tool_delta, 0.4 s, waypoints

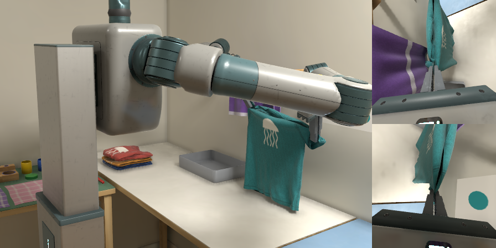R 451 331 1405, 18 86 47, 79 -41 45, 4. L 264 260 1685, 51 86 -2, -72 42 -55, 4. Base. Camera 631, 0 20 98, 100 -1 0

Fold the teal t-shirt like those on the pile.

R500496501501501500499 L499504501498500499501 B500501500
